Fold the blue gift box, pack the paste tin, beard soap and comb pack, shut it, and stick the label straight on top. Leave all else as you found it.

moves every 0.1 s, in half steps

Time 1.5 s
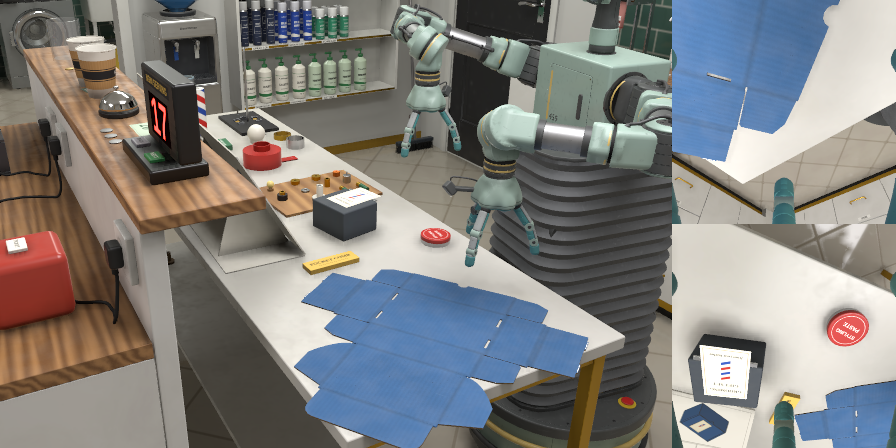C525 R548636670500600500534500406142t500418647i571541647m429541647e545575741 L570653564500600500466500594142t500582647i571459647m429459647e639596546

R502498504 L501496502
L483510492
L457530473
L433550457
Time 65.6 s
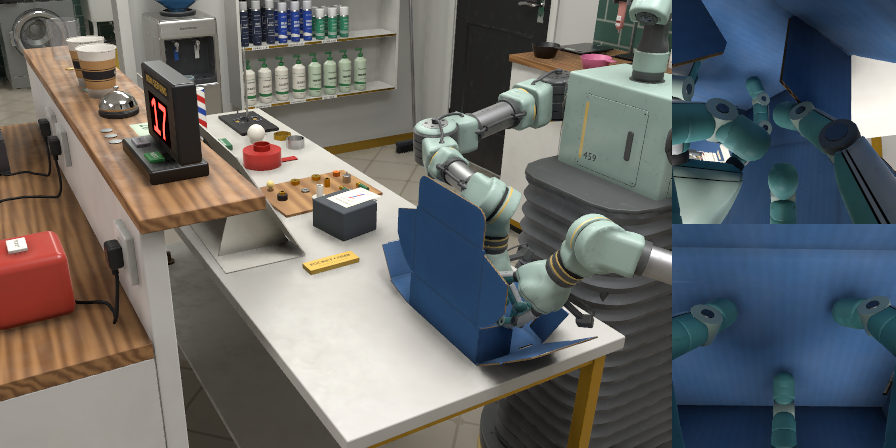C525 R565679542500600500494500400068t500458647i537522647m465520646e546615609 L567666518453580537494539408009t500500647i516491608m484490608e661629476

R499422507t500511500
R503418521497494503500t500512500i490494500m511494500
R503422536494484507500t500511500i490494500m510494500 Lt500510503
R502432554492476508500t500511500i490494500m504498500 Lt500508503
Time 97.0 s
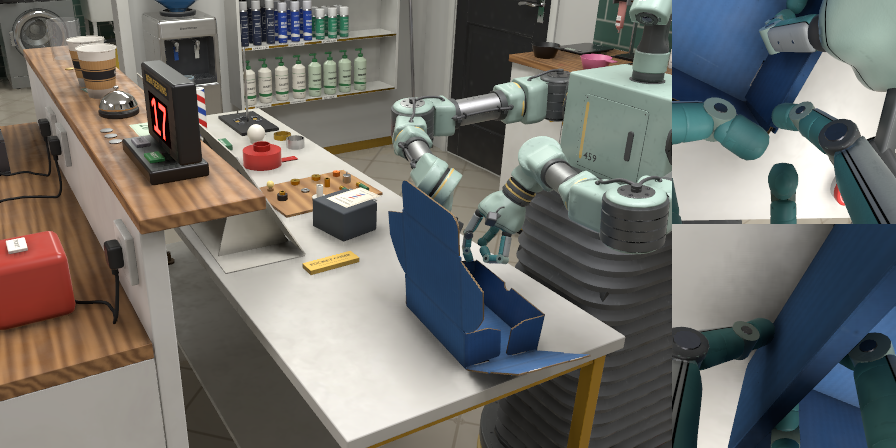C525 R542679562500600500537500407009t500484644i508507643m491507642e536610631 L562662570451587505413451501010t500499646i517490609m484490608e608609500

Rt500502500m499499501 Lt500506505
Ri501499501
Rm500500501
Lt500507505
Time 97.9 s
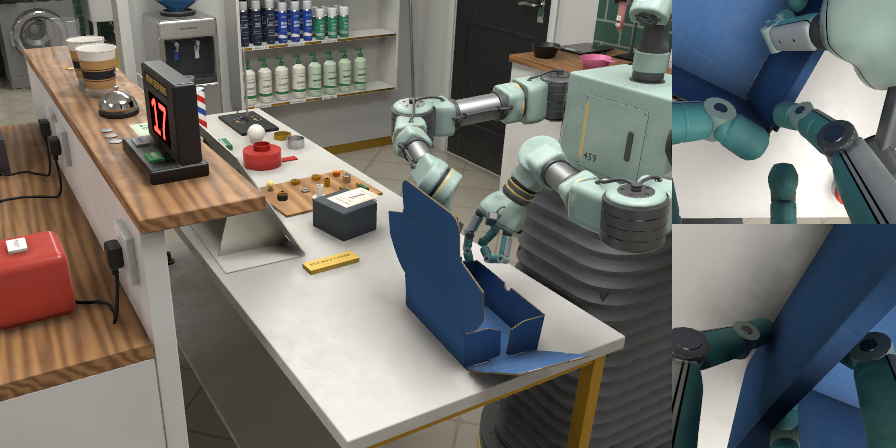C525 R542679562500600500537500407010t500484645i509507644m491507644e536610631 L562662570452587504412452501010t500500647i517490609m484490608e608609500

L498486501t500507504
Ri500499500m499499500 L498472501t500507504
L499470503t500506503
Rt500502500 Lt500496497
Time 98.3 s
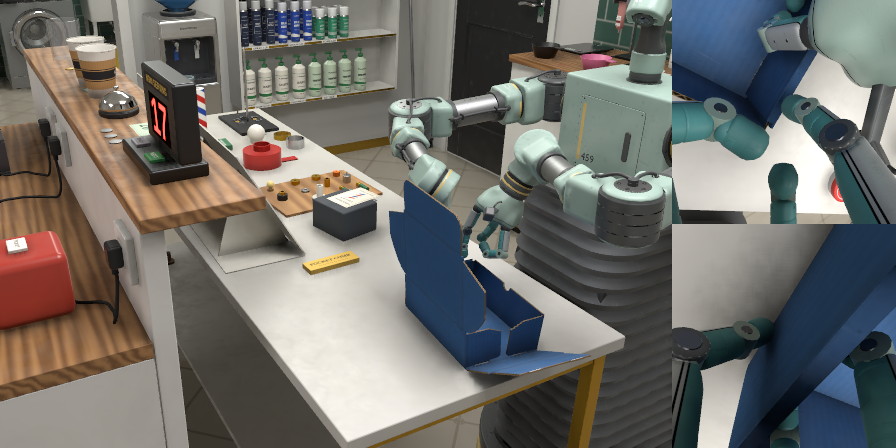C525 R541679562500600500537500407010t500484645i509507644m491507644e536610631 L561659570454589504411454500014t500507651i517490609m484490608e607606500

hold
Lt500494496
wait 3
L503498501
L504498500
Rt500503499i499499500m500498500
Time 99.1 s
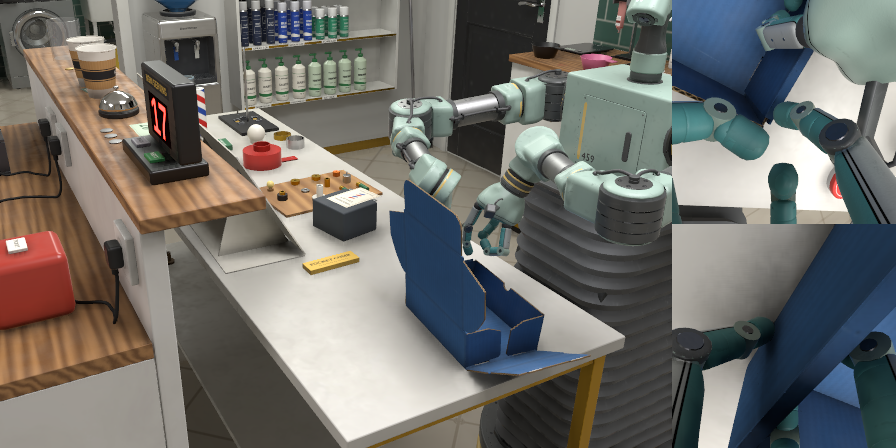C525 R541679562500600500537500407010t500484646i509507644m490507644e536610631 L562658570454589504411454500010t500500647i517490609m484490608e607605500

hold
hold
Rt500505498i497498498m502497499 L526474460
Rt500510496i490494494m509494495 L550452419502496499500
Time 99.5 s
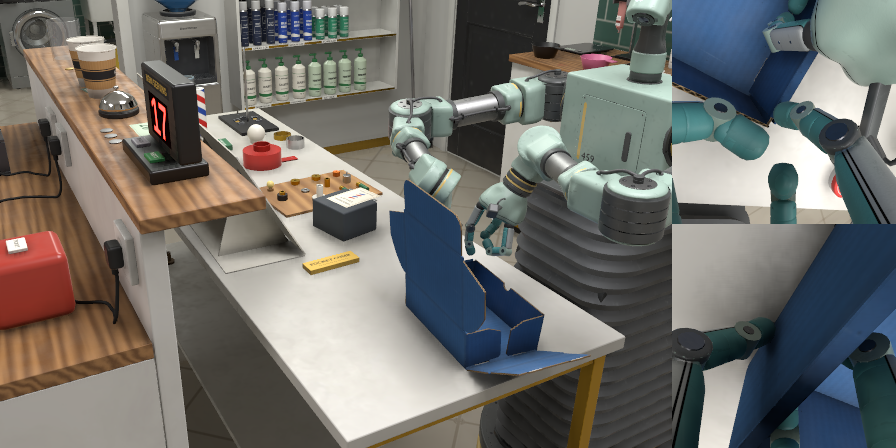C525 R541679562500600500537500407009t500485645i508507644m491507644e536610631 L563656567454589504411454500010t500500647i517490609m484490608e608605499

Rt500515492i484490489m515490490 L560444388515476494500
Rt500515492m514489490 L555452382529454487500
Rt500515492i488490491m514489490 L545466384541436480500
L537472385547428477500e624526430
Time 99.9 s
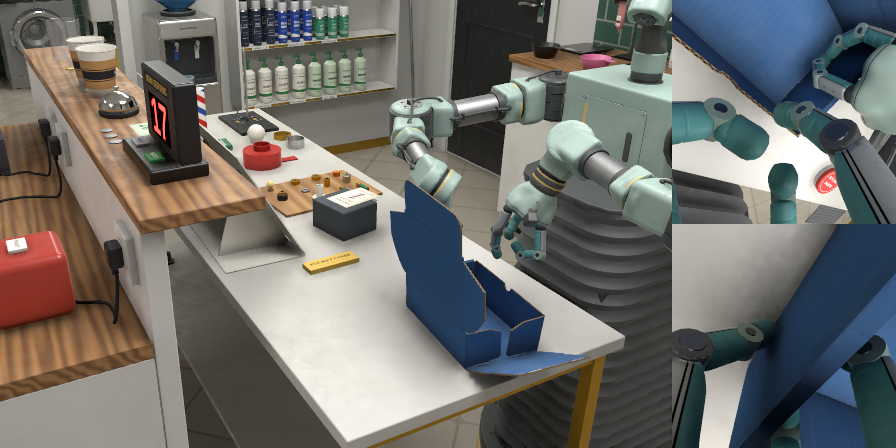C525 R541679562500600500537500407005t500486645i505506643m493506643e536610631 L572649548459591508412463471010t500500647i517490609m484490608e627604484

Rt500515492 L535476386549424476500e623522441
L533476387547424477500
L535478386547424477500
L535478386549424476500
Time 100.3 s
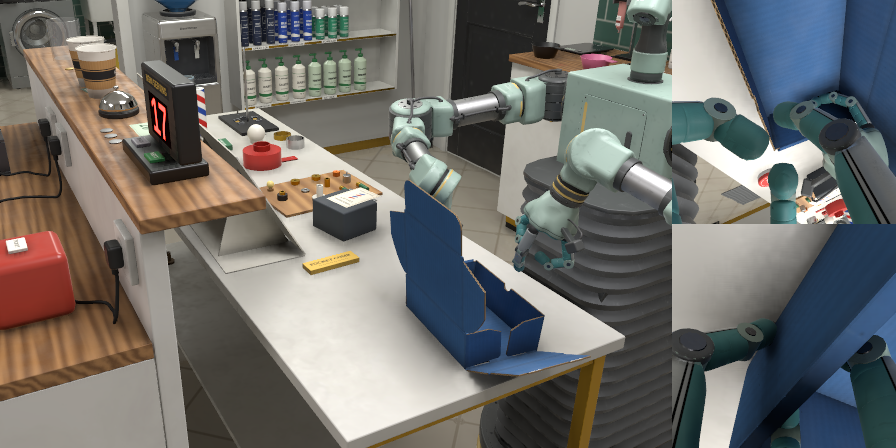C525 R541679562500600500537500407005t500486645i505506643m493506643e536610631 L578646530466592517430487430010t500500647i517490609m484490608e647607476

R501502502 L535478386549422478500
R500504500m512489491 L535476386549422478500
R500506500 L535478386547424477500
L531478392545428478500
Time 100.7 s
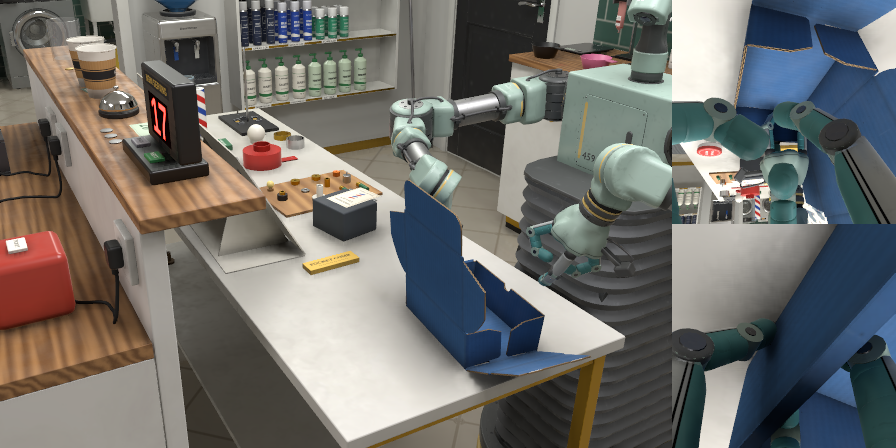C525 R541680562500600500537500407005t500486645i505506643m493506643e536610631 L583643511467590528466517407010t500500647i517490609m484490608e664609472

L523484422532448484500
Ri489490492m512488491 L512490458518470492500
L505494487507488497500
hold
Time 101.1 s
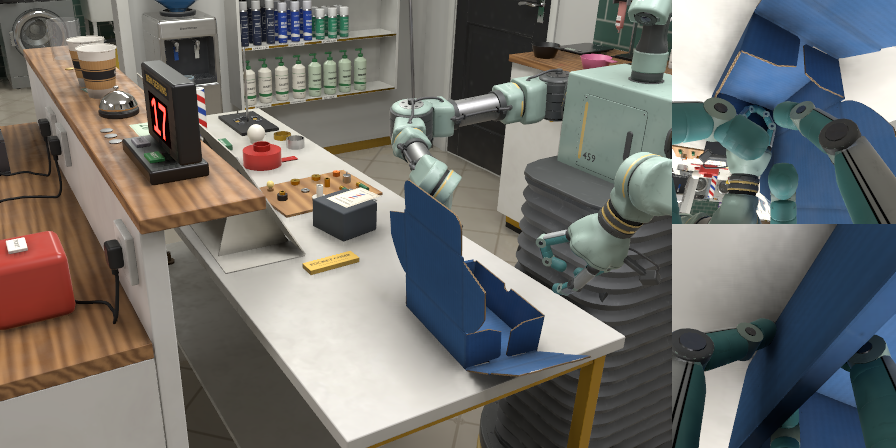C525 R541680561500600500537500407005t500486645i505506643m494506643e536610631 L585641504467588532485529406010t500500647i517490609m484490608e671610472

L501498502
hold
Lt500504502i500500504m499500504
Lt500524507i508495521m491496521
Lt500549508i529483537m471484537
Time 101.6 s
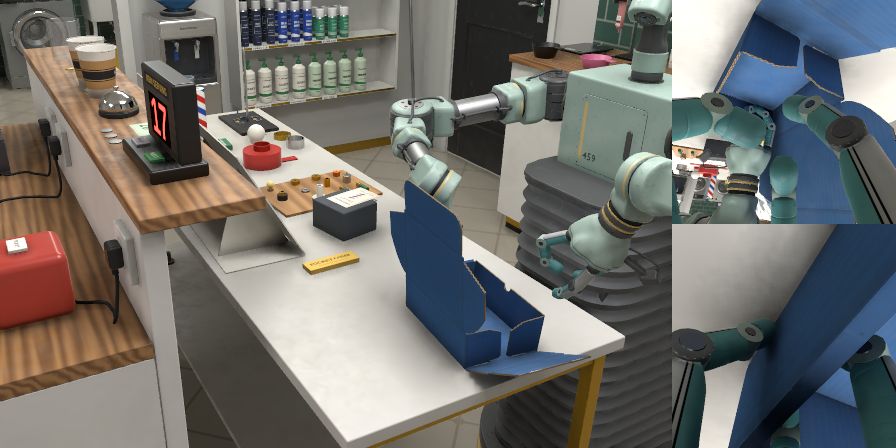C525 R541680561500600500537500407005t500486645i505506643m494506643e536610631 L586641503467589532485529405026t500515652i521488623m479488623e671610472

Lt500566500i543475533m457475533
Rt500516492i490489493m511488491 Lt500556493i544474516m456474516
Li528484502
Lt500514495i513493498m487492498
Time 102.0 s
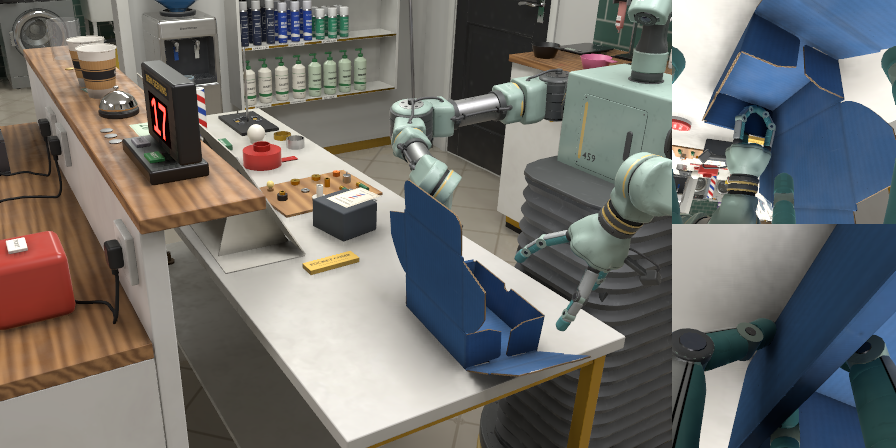C525 R541679561500600500537500407004t500486645i505505643m494505643e536610631 L586641503467589532485529405142t500579648i569460648m432460648e671610472

hold
Ri491489493 Lt500502499m498499499
L499500498501498497500t500489499i493504499m506504499
L499504492503494497500t500487500i490506500m510506500
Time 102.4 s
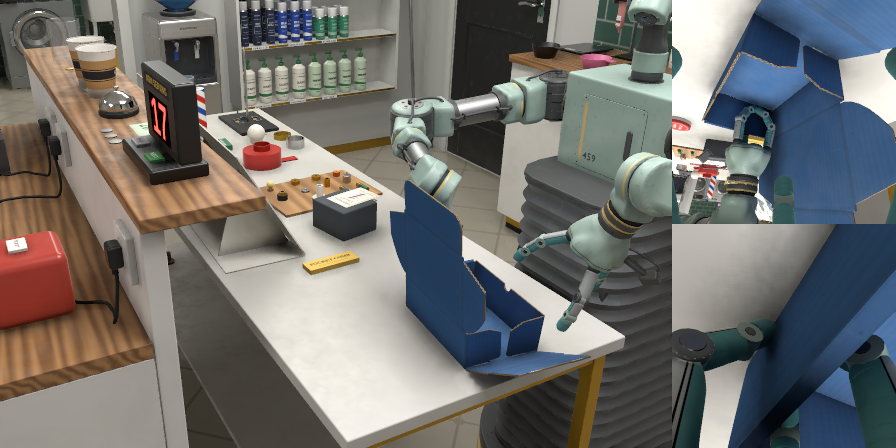C525 R541679561500600500537500407005t500486645i505505643m493505643e536610631 L585641503467589533485529405136t500575647i566462647m434462647e671610472

L497508484506492493500t500489499i491505499m510506499
L496510480508490492500t500493499i491505499m509506499
Rt500517491i490489492m510487491 L497512477509488490500t500495500i491505500m510506500
L497512479509488490500t500495500i490506500m511506500
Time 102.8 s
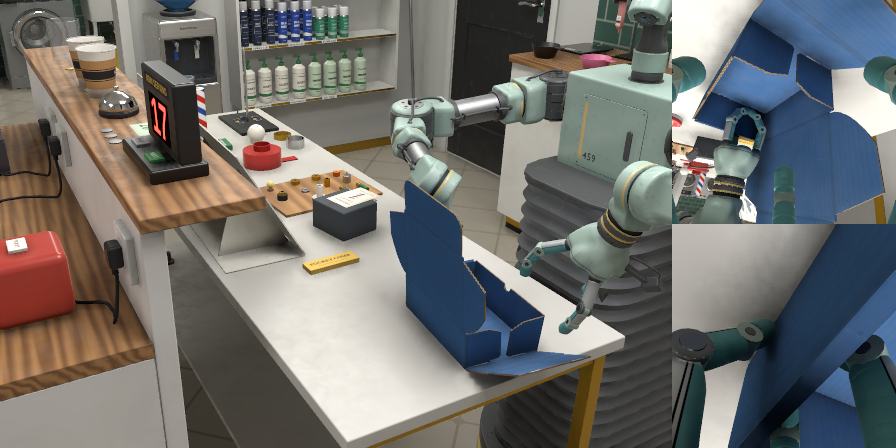C525 R541679561500600500537500407004t500486645i505505643m493505643e536610631 L585643500469589534492534406110t500565647i555469647m446469646e670610472

L497512479509488490500t500495500i490506500m511506500
L497510479508488492500t500493500i490505500m511506500
L495510478508488492500t500492500i490506500m511506500
L497512477507488490500t500492500i490506500m511506500
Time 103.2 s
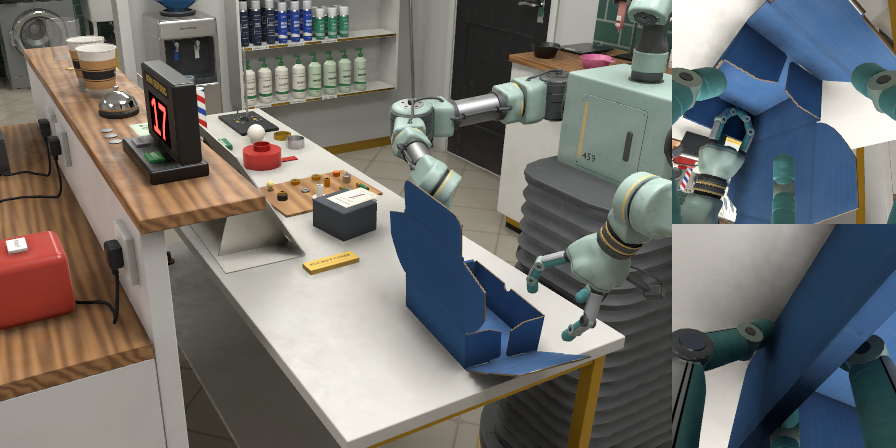C525 R541679561500600500537500407004t500486645i505505643m493505643e536610631 L584645496471588537500538408085t500556647i542476647m460477646e670611472

L497512477509488490500t500492500i490506500m510506500
Ri491489493 L497512477509488490500t500492500i489506500m510506500
L497512477509488490500t500490500i489506500m509505500
L497512477508488492500t500488500i495503500m504502500
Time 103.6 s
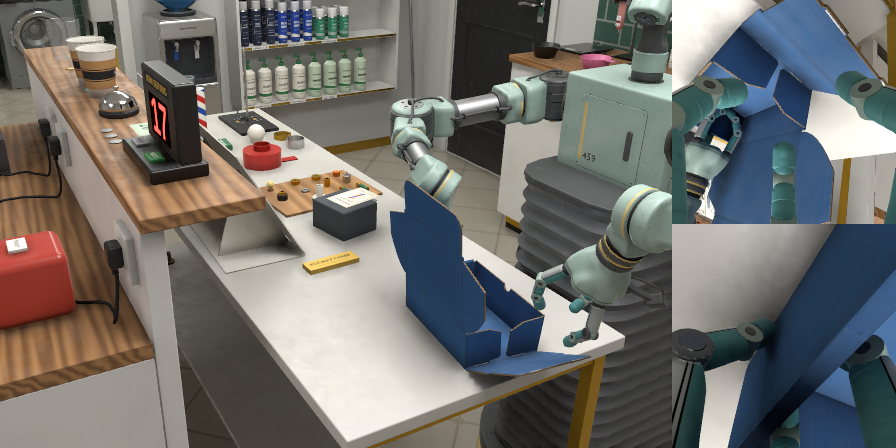C525 R541679561500600500537500407004t500486645i505505643m493505643e536610631 L584648492474588539509543410059t500545647i530483647m471483647e668611472

L497510477508488492500t500488500i495503500m503502500
L497510479508488492500t500488500
L496510480507488490500t500495499i490505498m509505498
L496512480509488490500t500498500i499500500m501501500
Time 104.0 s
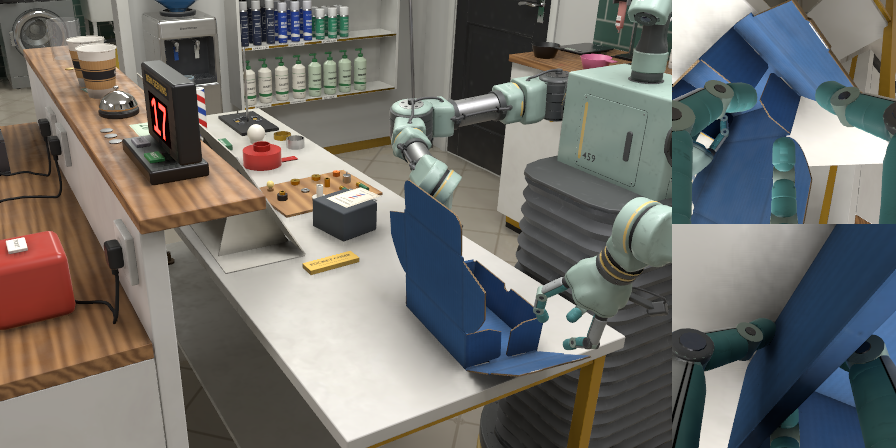C525 R541679561500600500537500407004t500486645i505505643m493505643e536610631 L583650488475588541517546413043t500533646i524486646m476486646e667612472

L495512478509488490500t500494499i494503498m506504498
L497512477509488490500t500498501i504498501m497498501
Rt500518490i492489493m509487491 L497512477507488490500
L497514479508490492500i504498501
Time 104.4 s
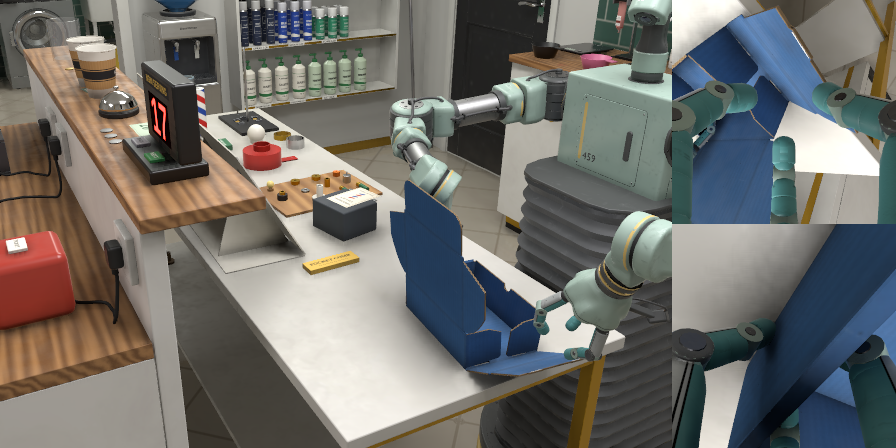C525 R541679561500600500537500407004t500486645i505505643m493505643e536610631 L583652484477587544525549417044t500531647i526485647m474485646e665612472

L497518484506490493500
L496526486504492494500
L495534493499494494500
L496540500
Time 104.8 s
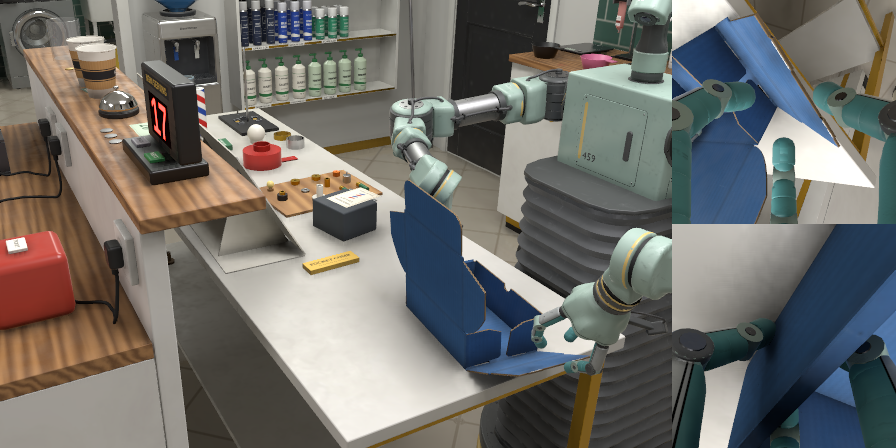C525 R541679561500600500537500407004t500486645i505505643m493505643e536610631 L582657482478587545530550419046t500531647i527484647m474485647e663614473

L494542511494498496500
L493542518492500497500
Ri493489494m509486492 L491538528489500496500
L489534533488500497500
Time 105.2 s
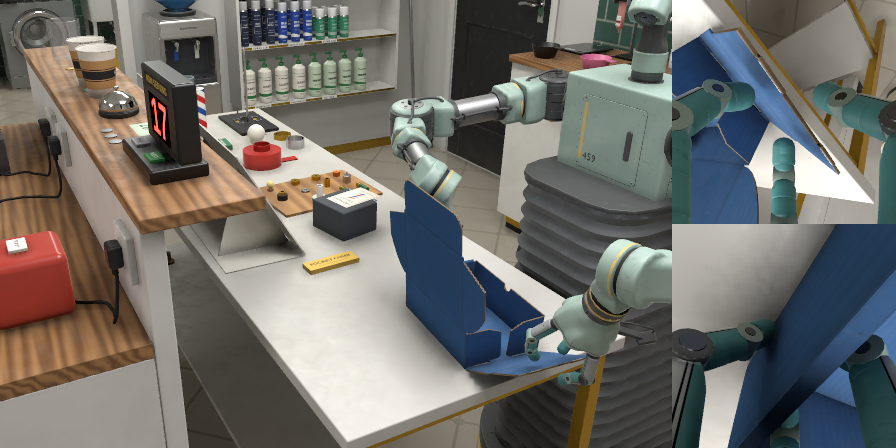C525 R541679561500600500537500407004t500486645i506505643m493505643e536610631 L581664485480589541532546417046t500531647i527484647m474485647e662617473

L488530538487500495500
L486528539487500495500
L487526534482498493500
L491524524474498490500
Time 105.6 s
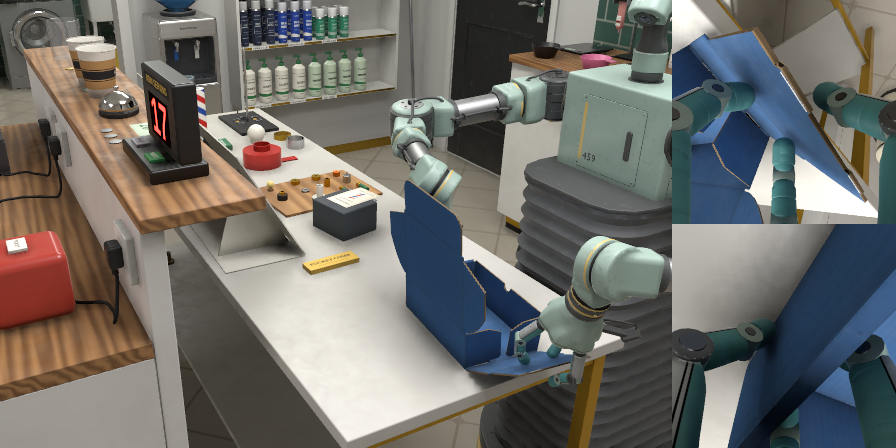C525 R541679561500600500537500407004t500486645i506505643m493505643e536610631 L579669490483593533533537413046t500531647i527484647m474485647e659619474

L496520515466498487500
L499518507462498484500
L499514507460500485500
L499512507460500483500t500500499
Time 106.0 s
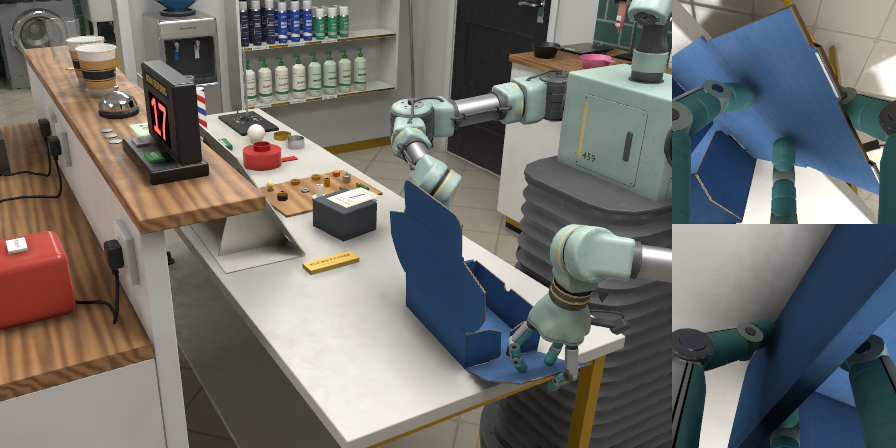C525 R541679561500600500537500407004t500486645i506505643m493505643e536610631 L579673490491599514536516408046t500532647i526484647m474485647e655617475

L497508508458498484500
Ri494489495m508486492 L497508508458498484500t500499499
L498510510459498485500
L498512510459500485500t500498500
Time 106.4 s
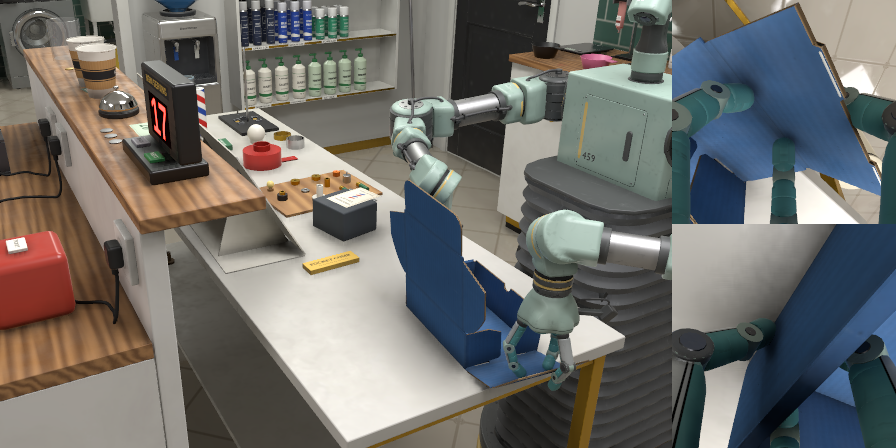C525 R541679561500600500537500407005t500486645i506505643m493505643e536610631 L578674491500600491538492408047t500532646i526483646m474485647e647614476

L498514510458500484500i501502500
L498516510458498484500
L499506507476498491500e456474515
L500488504509500505500t500498500
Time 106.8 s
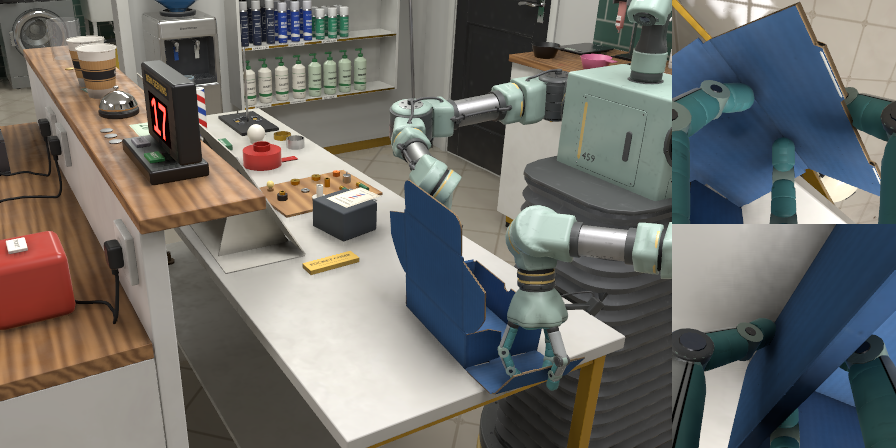C525 R541679561500600500537500407005t500486645i506505643m493505643e536610631 L578676492508596473537472411047t500532647i527484646m474484647e638611479

L502472499540502517500i501503501
L503462497559502524500t500498500
L506454489564502526500
L508442479562502527500i501501500
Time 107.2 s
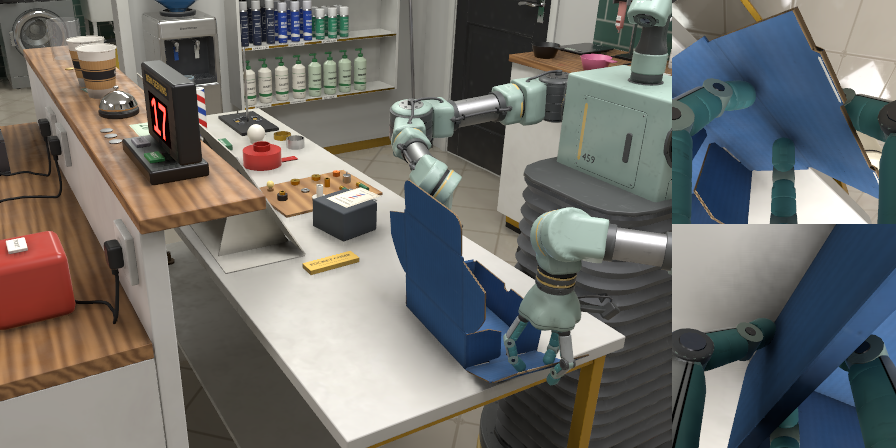C525 R541679561500600500537500407005t500486645i506505643m493505643e536610631 L578671491496600504537505407045t500530647i527486647m474484647e648612476

L510430467560502526500
L511420456557502525500t500501500i500499500
L505424452557504525500i499499500
Rt500519489i495489495m507486492 L496438456560504528500i499499500
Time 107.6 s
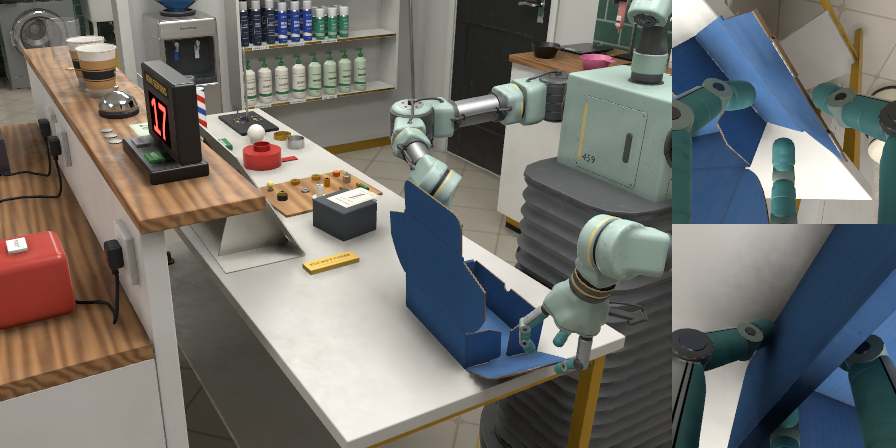C525 R541679561500600500537500407005t500486645i506505643m493505644e536611631 L579659485482592535533539414045t500531647i527485647m474484647e659612473

L485456461561504530500
L477466462565504533500
L478476470554502529500
L484484483535502520500
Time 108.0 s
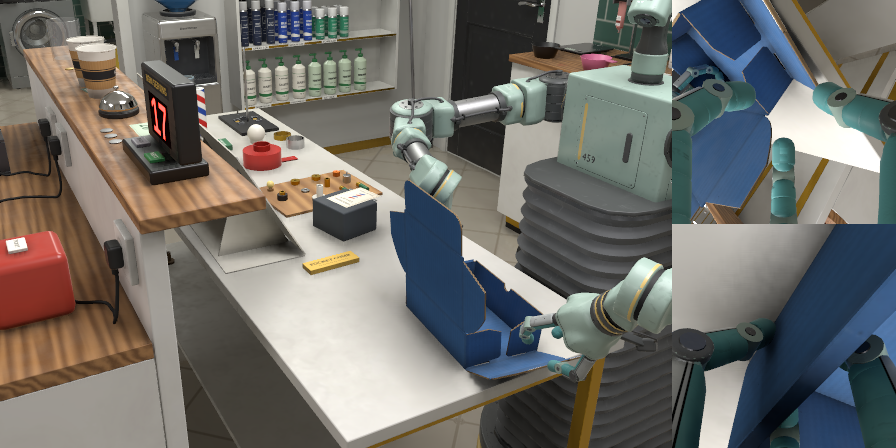C525 R541679561500600500537500407005t500486645i506505643m493505643e536611631 L576654480470571563522570432046t500531647i527485647m474484647e657615474

hold
L498494501
hold
hold
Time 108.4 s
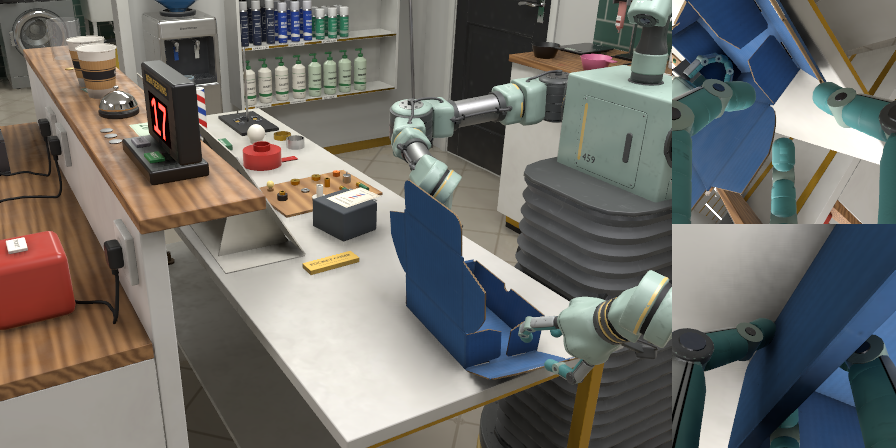C525 R541679561500600500537500407005t500486645i506505643m493505643e536611631 L575653480468568567520573435046t500531647i527485647m474484647e656616474

L509516481505500502500
L517536460511500504500
L523552444515500504500
L525560443516500506500
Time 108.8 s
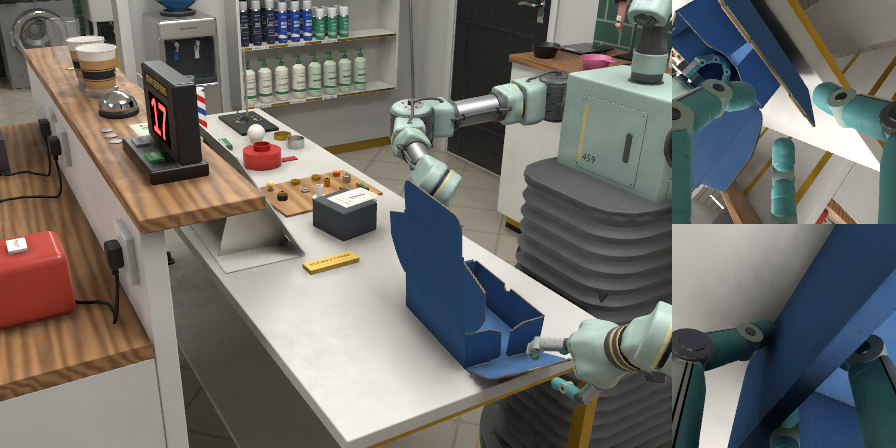C525 R541679561500600500537500407005t500486645i506505643m493505643e536611631 L578659473467563570519577439046t500531647i527485647m474484647e654617475

L517568464
Ri496489496m506485493 L507574490506500504500
L495574519
L487564541500500500500
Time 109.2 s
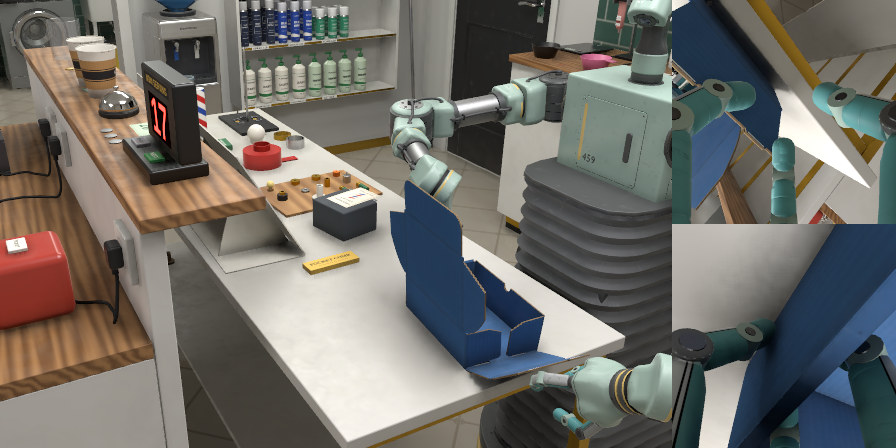C525 R541679561500600500537500407005t500486645i506505644m493505644e536610631 L578671471466559573517580443046t500531647i527485647m474484647e647622477

L483526551489500496500
L482484554480498494500
L482450554472498491500
L481440556469496490500
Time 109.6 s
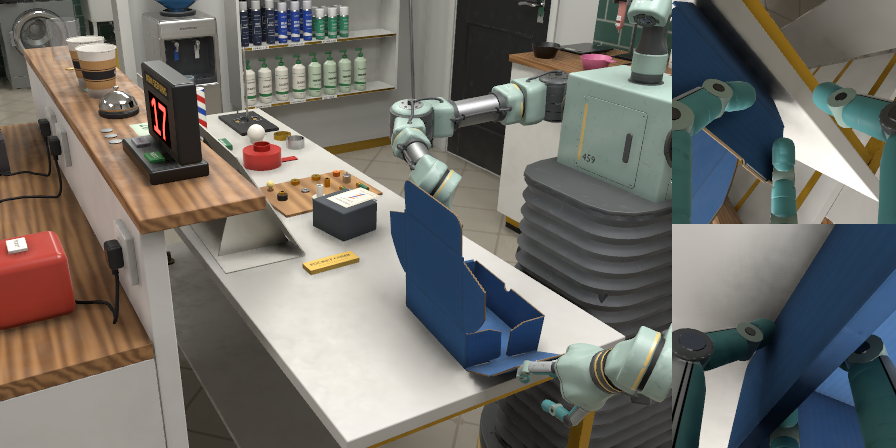C525 R541679561500600500537500407005t500485645i506505644m493505644e536610631 L575670479468568566520573435046t500531647i527485647m474484647e654624476

L478440560468496492500
L479446562469496494500
L478450564471496498500
L475456568471498500500
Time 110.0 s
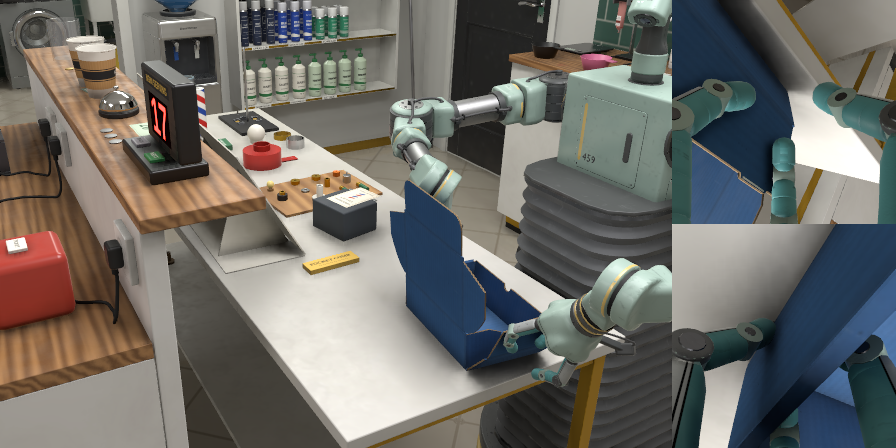C525 R541679561500600500537500407005t500486645i506505644m493505644e536611631 L572662488470579553524560424046t500531647i527485647m473485647e658619474

L474464570470496500500
L474470575468496501500
L473476577466496502500
L473482577465494500500
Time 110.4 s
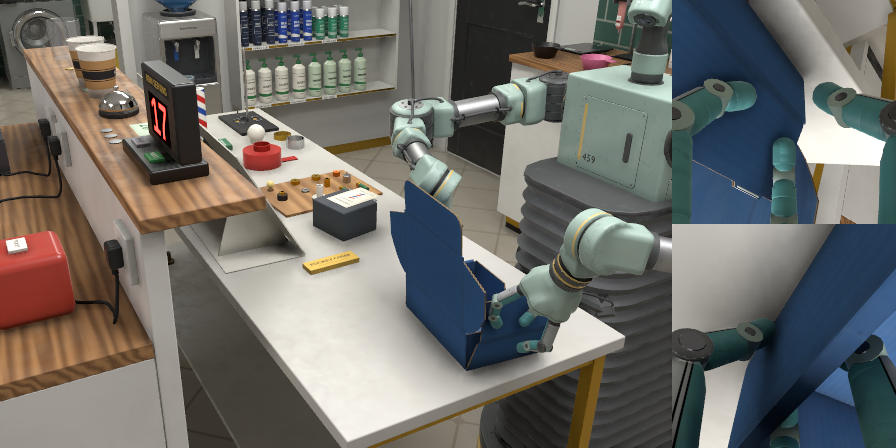C525 R541679561500600500537500407005t500486645i506505644m493505644e536611631 L567658499468588537526545414045t500531647i526486647m473485647e656616474

L471490578468494497500i500499500
L472498576469494494500
L474514570474494492500i501498500
L477530562477494493500
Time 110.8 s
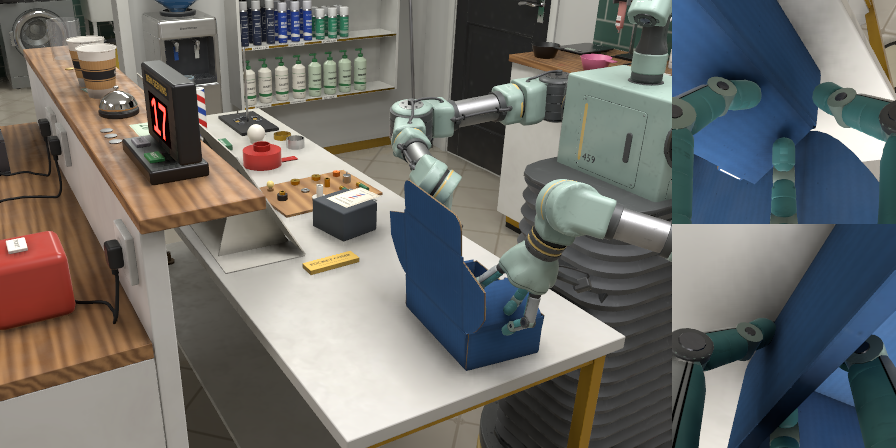C525 R541679561500600500537500407005t500485645i506505644m493505644e536611631 L563658510470593520530529409043t500531647i526490645m473485647e648613476

L482542549476494491500i501494501
L488546536470494487500i503493502
L492544521462492484500i505491503
L494534511460490485500i506493503
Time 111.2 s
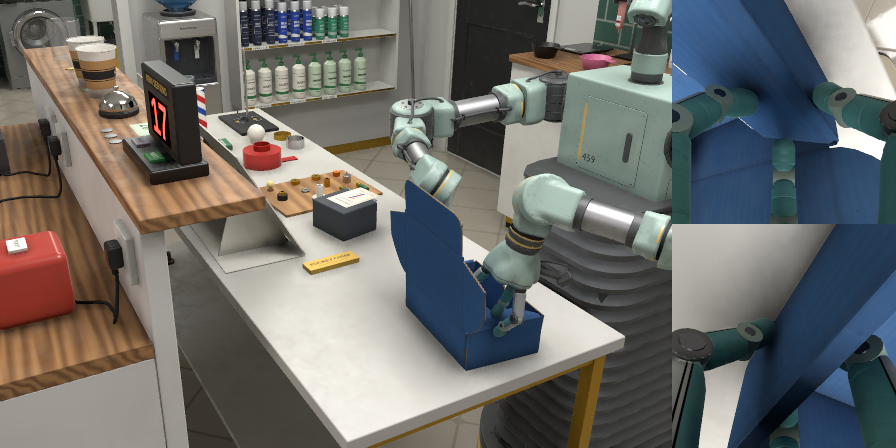C525 R541679561500600500537500407005t500485645i506505644m493505644e536611631 L561664515476597504534512407044t500531647i522483644m473485647e638612479

L497526503468492488500i508496503
Ri497489496m507486493 L500518500i508497504
Li506499503
Li505501502
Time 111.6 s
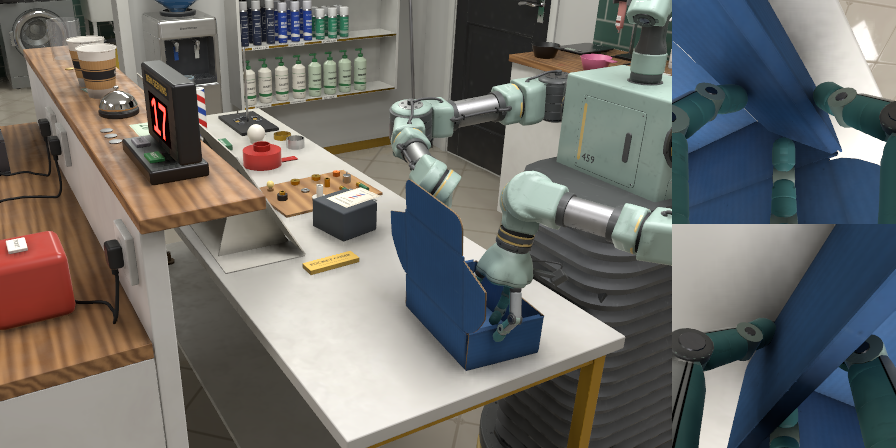C525 R541679561500600500537500407005t500485645i506505644m493505644e536610631 L561667515481598493537500407049t500531647i528479648m473485647e632610482

Li503502501
Li502504500
Li502505500
Li502506499
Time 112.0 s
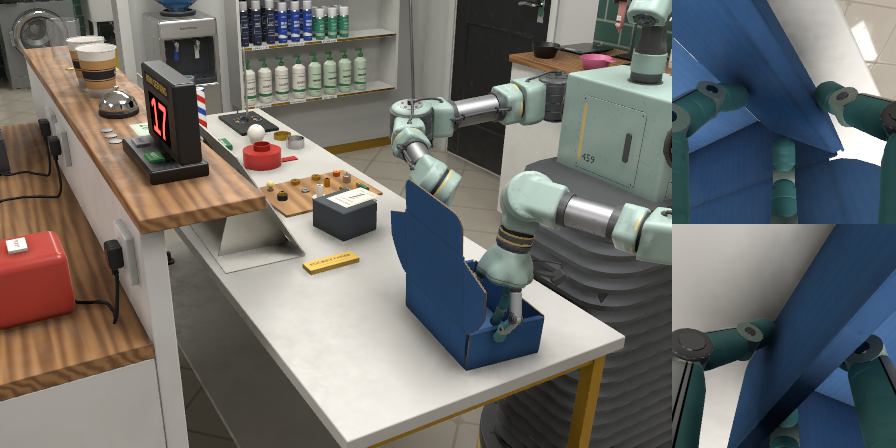C525 R541679561500600500537500407005t500485645i506505644m493505644e536610631 L561667515481598492537500407049t500532647i529480648m473485647e632610482

Li502506499
Rt499524485i497488495m507486492 Lt500498499i501507499
Rt499529480i489484489m515482486 L501512502i500507499
Rt499528481i488484488m516482485 L500530500
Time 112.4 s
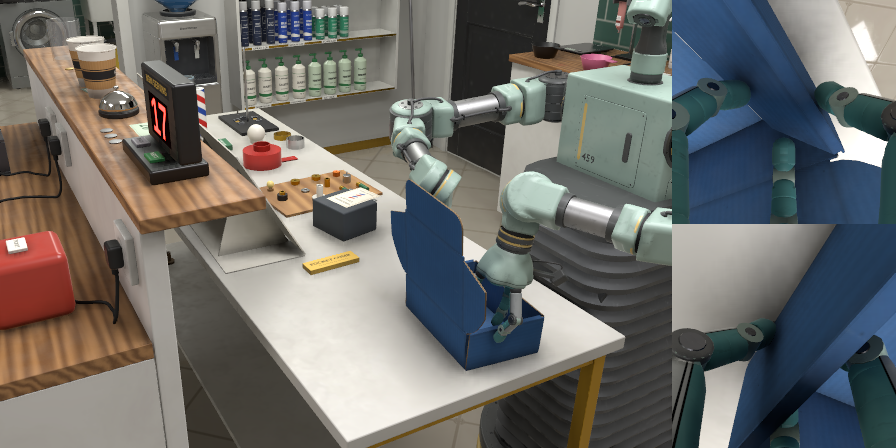C525 R541679561500600500537500407004t500486645i506505643m493505644e536611631 L561668515481598493538500407048t500532646i529483647m473485647e632610482

Rt499526482m516481484 L498546501i499506499
L498554501t500499500i498503499m501501500
L500548500500502500500t500496499i494502498m506503498
L501534497501502497500t500489497i485507495m515509495
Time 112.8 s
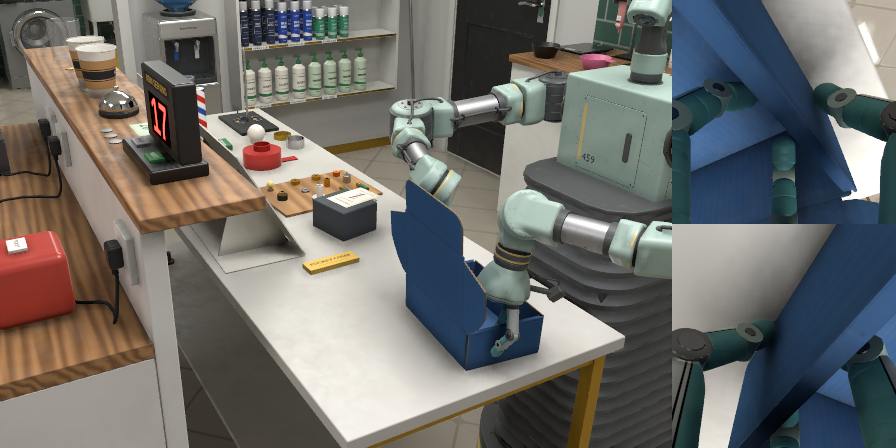C525 R541680561500600500537500407004t500486645i505505643m494505643e536611631 L561676515481598493537500407041t500530646i525486645m477486646e632615483

L502518495502502495500t500481493i477513489m523514488
L502506495503500492500t500477489i473516484m525515484
L502502495503500488500i481514488m518513488
Rt499524485i488488490m516485486 L501502493504500485500t500476489i489515493m513515491
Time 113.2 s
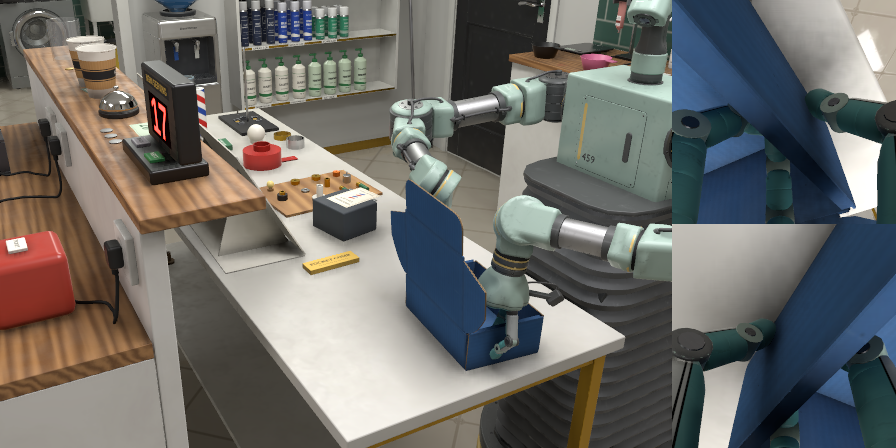C525 R541680561500600500537500407004t500486645i505505643m494505643e536611631 L561677513486599495537500407014t500523644i506491638m494491639e631616483

R501500502t500511494i495493496m507492495 L501502493505500482500t500476489i494513496m509515493
R501494502t500499500i501500500m499500500 L501502493505500482500i494513496m509515493
R503492501t500498500i502501500m498501500 L501502493507500482500i494512495
R503490501t500498500i502501500m497501500 L501500493507500482500t500480491i486510491m515510490
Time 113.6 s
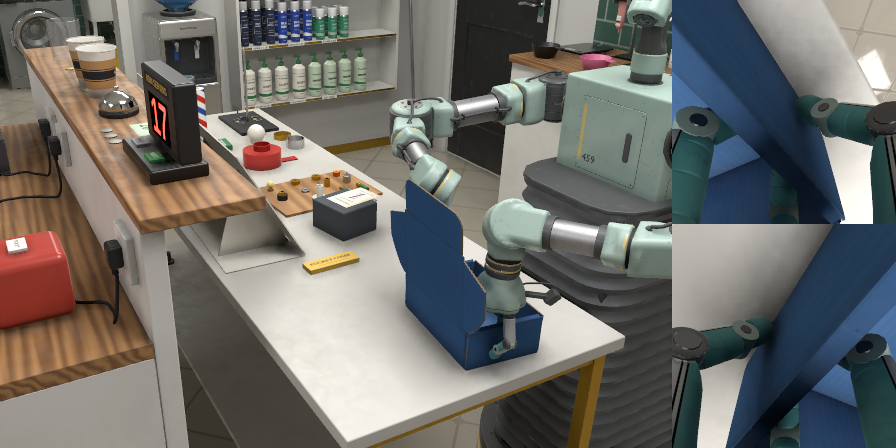C525 R541679561500600500537500407009t500483645i507506644m492506644e536610631 L561677512495600498537500407004t500517642i506496639m495496639e629614484

R503488501t500498499i503501500m497501500e501488493 Lt500482491i485509490m515509489
R503488501499500503500t500495500i509504501m491504501 L502500495503500492500m515510489
R505490502498500505500t500493501i511505502m491504502 Lt500482491i484510489m516511489
R508492503497500508500t500496501i509504502 Lm516511488
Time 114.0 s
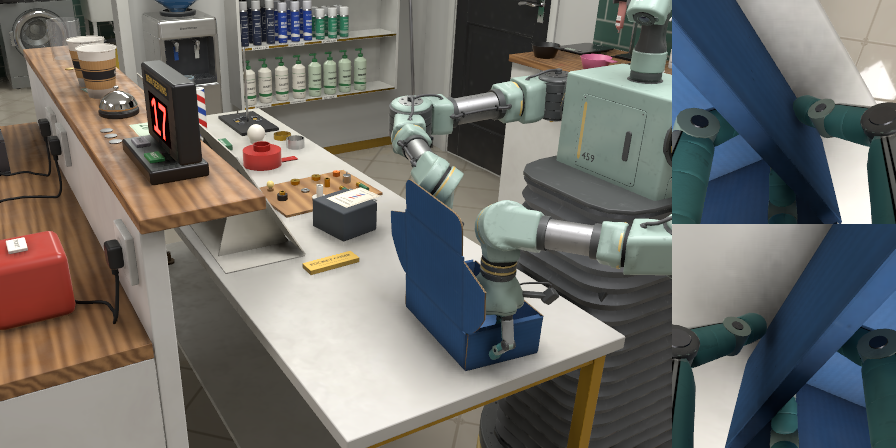C525 R542678561498600499537500407025t500477646i516510645m484510645e536608631 L561677511500600500537500407004t500515643i506495640m495495640e627613485

R510488502495500513500t500500501i505502502m495502502 L504502498t500481490i484511488m517512488
R512482503494500516500t500501501i503501501 Li483512487m517512487
R515460504494500516500
R516434506495500513500
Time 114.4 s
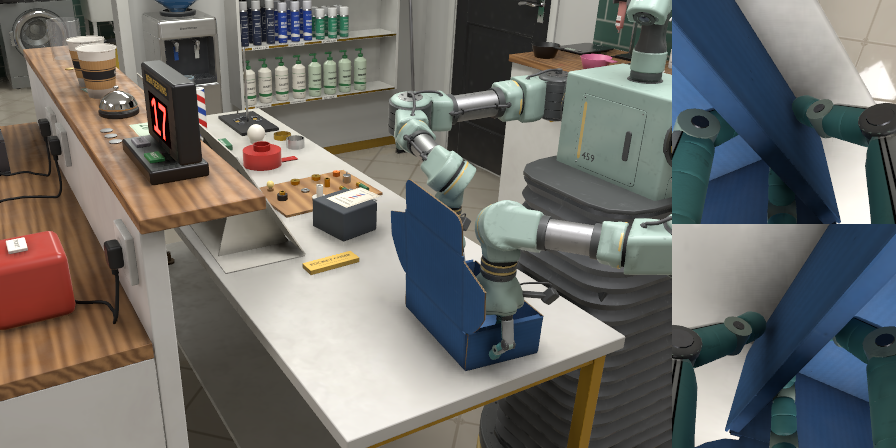C525 R543674562490599496537500407029t500477647i520512646m481511647e535606632 L561677511500600500537500407004t500514643i506494641m495495640e627613485

R519412505495500513500
R523398503496500515500
R535410495498482516500
R547432488504456518500
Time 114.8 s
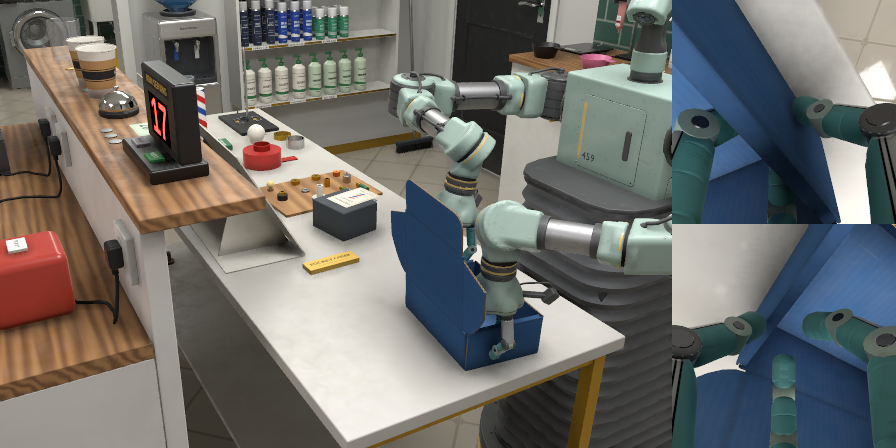C525 R547659561482598493541501409030t500477647i520512646m481511647e535596632 L561677511500600500537500407004t500514643i506494641m495494640e627613485

R559456480509434520500
R564468476512422523500
R564472472512418523500 L503506501
R563476470514418522500 L503512501
